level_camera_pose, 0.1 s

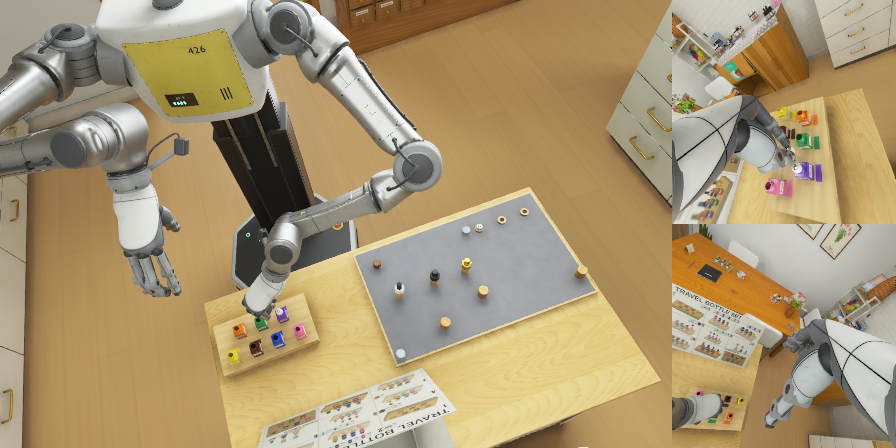R -375 706 369, 0 100 0, 5 0 -100, 104, tips 9 -10 133, 25 112 135, 7 113 135, -11 113 131. L -324 1126 426, 0 100 0, 69 -1 72, 2, tips 16 -37 134, 17 -63 136, 7 -49 68, -11 -47 60. Base. Camera 1253, -11 86 50, 99 13 0
R406677342500600500505500400104t500500500i500500500m500500500r500500500 L419781357500600500569499572002t500500500i500500500m500500500r500500500 B500500500

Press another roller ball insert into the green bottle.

R406676342 L412784354500600500572500569000t502480493i504520492r500501500
